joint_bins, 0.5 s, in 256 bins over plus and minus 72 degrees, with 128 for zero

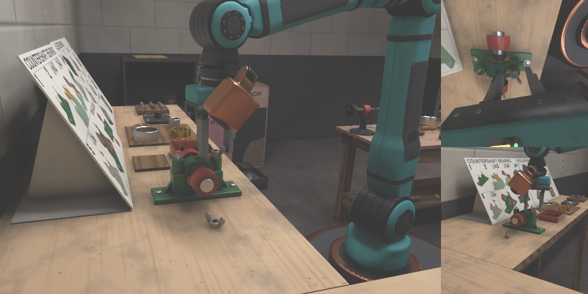R joints -22 -2 107 0 75 -93, 587 214 94, 0 0 -100, -90 -43 0, 46. Camera 690 877 310, -16 -94 -30, -99 16 3

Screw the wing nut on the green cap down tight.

128 128 128 128 128 128 13
